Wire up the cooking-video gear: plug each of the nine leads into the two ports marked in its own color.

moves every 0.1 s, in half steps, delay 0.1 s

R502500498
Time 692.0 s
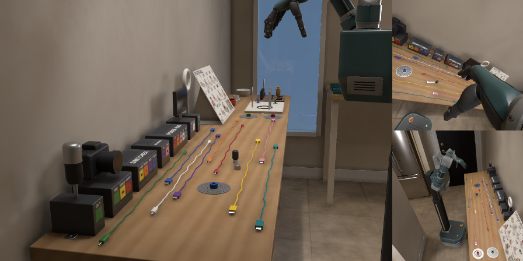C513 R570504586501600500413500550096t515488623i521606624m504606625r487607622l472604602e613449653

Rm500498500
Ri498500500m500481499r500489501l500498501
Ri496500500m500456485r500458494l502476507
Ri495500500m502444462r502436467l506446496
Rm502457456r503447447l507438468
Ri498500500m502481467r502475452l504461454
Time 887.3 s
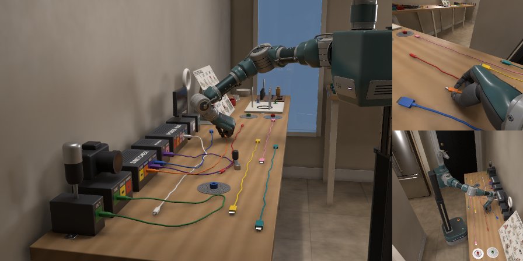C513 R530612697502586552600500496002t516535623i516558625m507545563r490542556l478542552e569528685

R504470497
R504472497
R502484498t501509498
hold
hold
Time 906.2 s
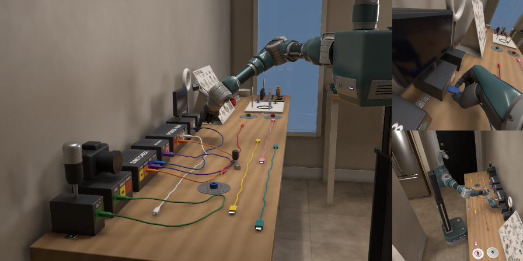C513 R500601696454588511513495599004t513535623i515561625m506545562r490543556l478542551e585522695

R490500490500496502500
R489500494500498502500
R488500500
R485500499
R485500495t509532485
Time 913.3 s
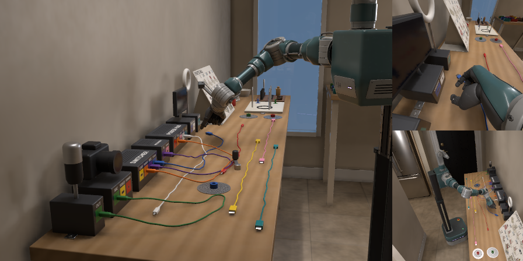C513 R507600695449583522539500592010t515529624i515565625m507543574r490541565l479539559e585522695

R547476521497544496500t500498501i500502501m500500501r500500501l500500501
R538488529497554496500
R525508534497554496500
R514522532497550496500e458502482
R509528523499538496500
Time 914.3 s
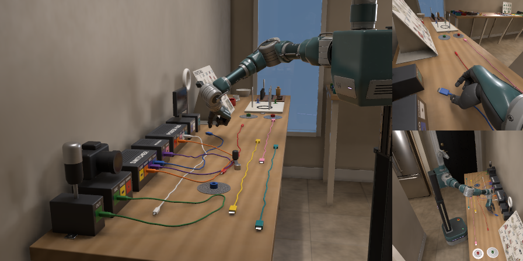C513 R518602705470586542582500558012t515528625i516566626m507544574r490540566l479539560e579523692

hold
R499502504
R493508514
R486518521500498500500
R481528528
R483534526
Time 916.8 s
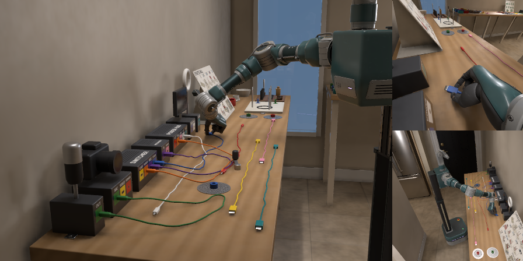C513 R514612711470586542581500559004t516533624i516561626m507544572r490540563l479539557e574526689

Rt499506498i500493498m500500497r500500497
Rt500506498m500500497r500500497l500500498
Rt500507498i501492498m500500497l500501498
R502494498t501513496i502487496m500500497r500501498
R502488498t501518494i503483494
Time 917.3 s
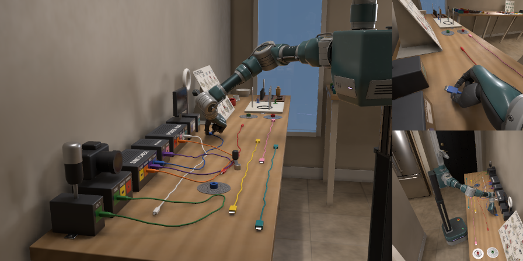C513 R514612711470586542581500558005t516532624i516561626m507544567r490540559l479539554e574526689

R502478500t501515495i502486495m500501498r500501498l500501499
R504468499m500501498
R504470497r499501498l500501499
R502482498l500501499
hold
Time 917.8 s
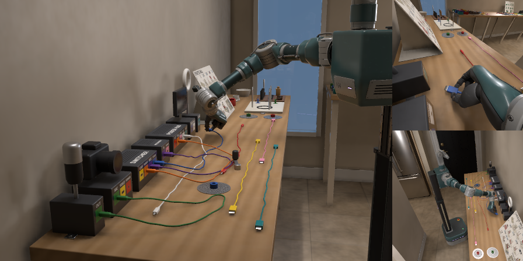C513 R514607711470586542581500559005t516533624i515560626m507545564r490541557l479541552e576524690

Rm500500499r500501499
hold
R504498497
R508494490500498500500
R515488483500496500500
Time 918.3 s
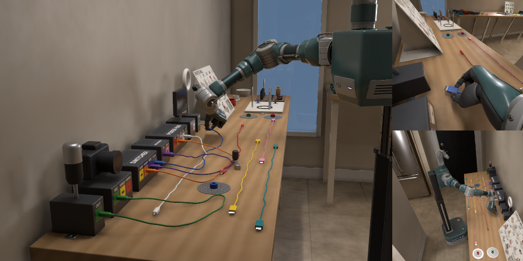C513 R514606711470586542581500559005t516533624i515561626m507545563r490542556l478542551e576524690

R521484473500488500500
R524484467502478502500
R523482463502466502500
R521478461502456500500
R515462462502454498500t502516495i503484494r500501500
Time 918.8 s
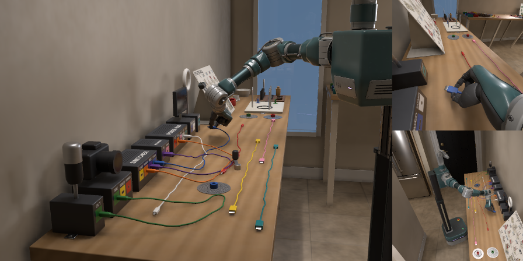C513 R518602703462585536569500572005t516533624i515561626m507545563r490542556l478542551e583523694

R509446462502454498500t502514496i503486495
R495428466499460496500t502516495i503484494
R482420473499464496500t502515496i502486495
R464422483499470496500
R451434491500472498500
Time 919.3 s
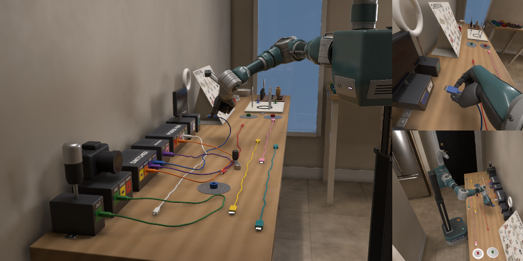C513 R517587695454587521539498592005t516533624i516560625m507545563r490543556l478542551e596521699

R451458498500478498500
R457484500502484500500
R474518501502490500500
R485544499
R498564500e481502496
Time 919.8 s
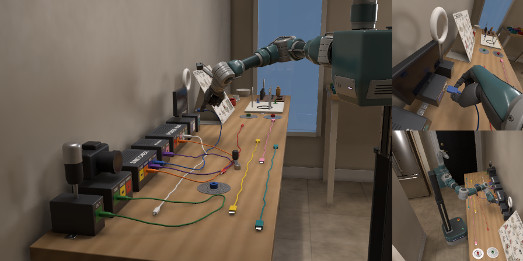C513 R506583695453587514524497597005t516533625i516560625m507545563r490543556l478542551e594520698

R502570498e478504494
R504566497t501516494i502484494e478504494
R504558497500498500500t501515495i502486495e476506493
R502540500t501516495i502484495
R504526499t501515495i502486495
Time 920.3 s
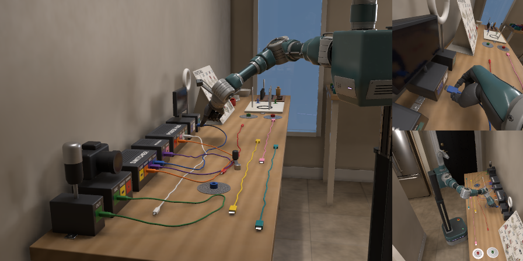C513 R506599695453587514524497597005t516533624i516560625m507545563r490543556l478542551e588521696

R504512497
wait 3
R502498500
Rt502516495i503484494
R498498500t502517494i503483494
R492496500
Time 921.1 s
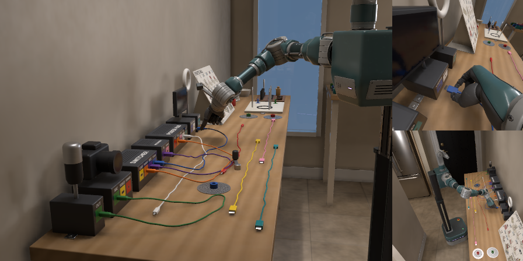C513 R506602695453587514524498597005t516533624i516561625m507545563r490543556l478542551e587522696

R487496498
R490498500
R494498499t501517494
hold
hold
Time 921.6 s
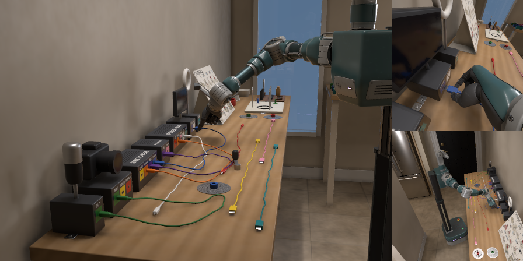C513 R503601695453587514524498597005t516533624i516561625m507545563r490543556l478542551e585522695

hold
R500498500
R498500500
R494500501
R494498499
R494496499
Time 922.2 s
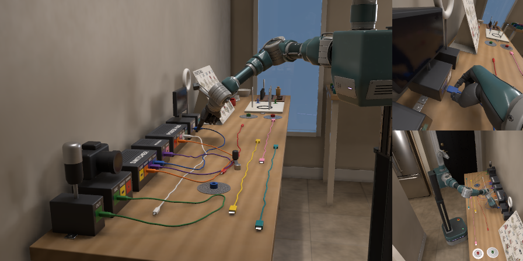C513 R502602696453587514524498597005t516533624i516561625m507545563r490543556l478542551e584522694

R496498499
R496498499
R495498497t503521493i504478492
Rt504524490i505475489
R495498497t505527489i505471487
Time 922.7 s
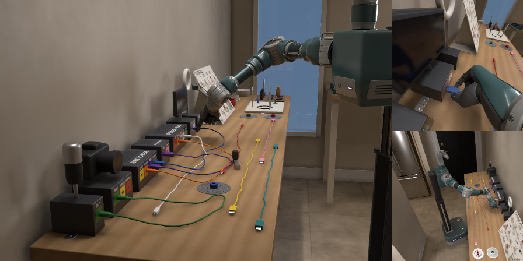C513 R501601696453587514524497597004t515534624i517561626m507545563r490543556l478542551e583522694

Rt505530486i506468484
Rt505533484i507465482
Rt506535482i508464480
R495498497500504502500t506534483
R490498492500508502500
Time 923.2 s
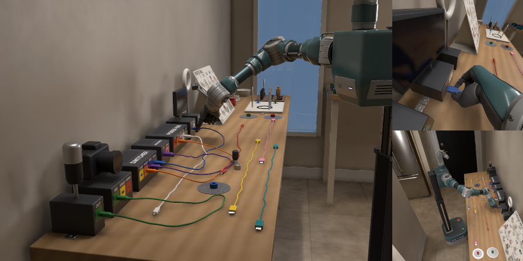C513 R501601696453587514524497597003t515535624i515561626m507545563r490543556l478542551e583522694

R489500494500510502500
R488500500500508500500
R489500504
R488500500
R489500498500500502500
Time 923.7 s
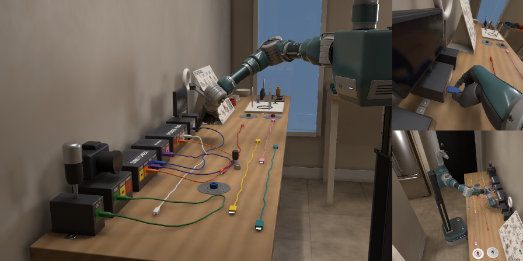C513 R500601696455587517530497595003t513535624i515561626m507545563r490543556l478542551e580522692

R489500496
hold
hold
R491502496
R493504493500496502500
R491504498t509533483
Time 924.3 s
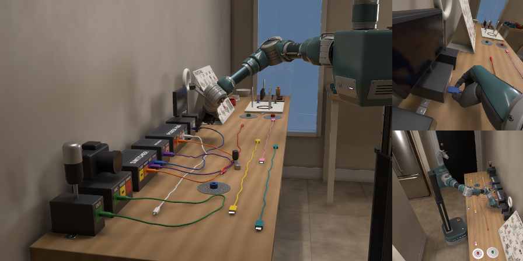C513 R500601696454587517531497595003t513535624i515561626m507545563r490543556l478542551e579522692

R491502504498500502500
R490500502
R489500496
hold
hold
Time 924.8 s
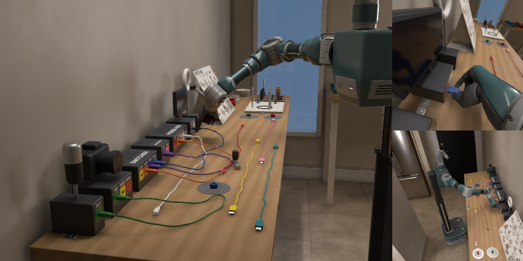C513 R500602696454587517531498595003t513535623i515561626m507545563r490543556l478542551e580522692

hold
R487502496500502500500t510535482i508462478
R485502495500508500500
R483502495500510502500i509462478
R481500498500508502500
